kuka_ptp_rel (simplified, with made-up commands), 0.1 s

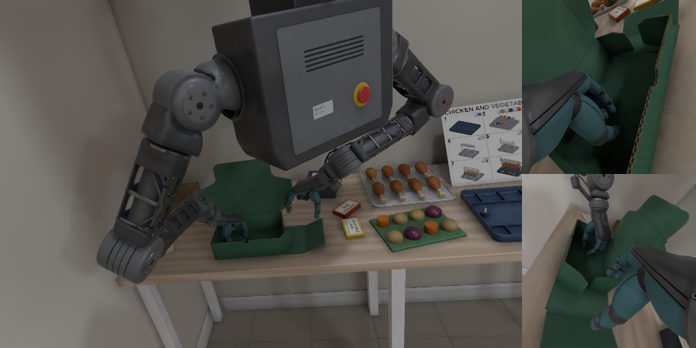R joints -5 57 -78 136 -40 -53 70, 184 -75 111, 16 12 -98, 83 52 19, 77, tips 15 2 125, 24 93 126, 6 96 125, -10 40 66. L joints 5 39 -45 101 61 -53 -55, 335 112 16, -1 1 -100, -9 100 1, 20, tips 18 -28 124, 23 -63 124, 6 -62 124, -10 -42 57. Torso joints 626. Base. Camera -523 441 680, 79 -44 -42, -55 -82 -18

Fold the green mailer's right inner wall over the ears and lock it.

R: PTP_REL {A1 -1.45, A2 -2.77, A3 0.31, A4 -0.37, A5 -0.54, A6 -4.11, A7 0.58}
R: GRIP(62.6)
R: SET_thumb({thumb_x 0.0, thumb_y 5.4, thumb_z -0.6})
R: SET_index({index_x 0.0, index_y -4.8, index_z -0.2})
R: SET_middle({middle_x 0.0, middle_y -5.3, middle_z -0.1})
L: GRIP(5.2)
L: SET_middle({middle_x 0.0, middle_y -0.9, middle_z 1.0})
L: SET_ring({ring_x 0.0, ring_y -0.1, ring_z 1.2})
